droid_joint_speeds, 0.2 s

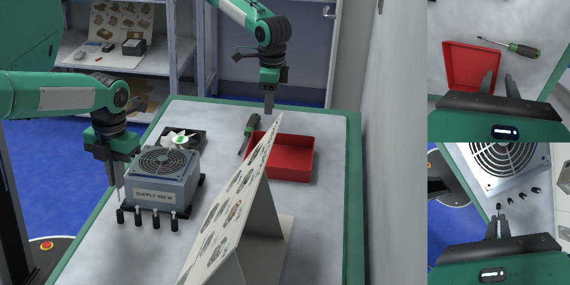R joints 109 56 -125 129 -94 68 -6, 441 -256 122, 1 0 -100, 97 -24 1, 8. L joints 89 25 -98 71 92 -82 47, 715 148 128, 0 0 -100, -1 100 0, 30. Torso joints 680. Base. Camera 859 -1146 795, -19 84 -52, 98 22 0

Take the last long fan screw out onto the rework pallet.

[-0.19, -0.02, -0.05, -0.05, -0.19, -0.11, 0.20, 1.00, 0.00, 0.00, 0.00, 0.00, 0.00, 0.00, 0.00, 0.72, 0.002, 0.000, 0.000, 0.00]
